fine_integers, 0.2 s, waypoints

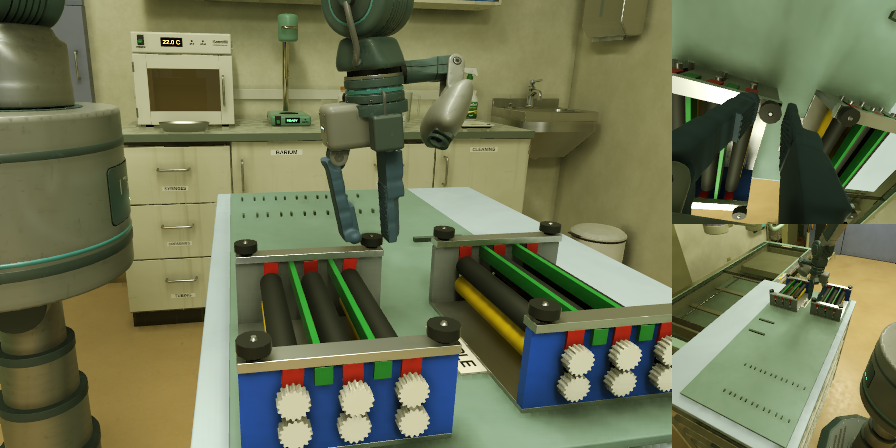R 496 -353 119, 11 -1 -99, 99 -4 11, 30. Base. Camera 296 -905 296, 24 93 -28, 97 -25 1
49585,-35340,11875,22072,21215,1111,2960,0,0,0

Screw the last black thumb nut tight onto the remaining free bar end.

49422,-34675,11875,16171,26238,1392,2960,2,3,2
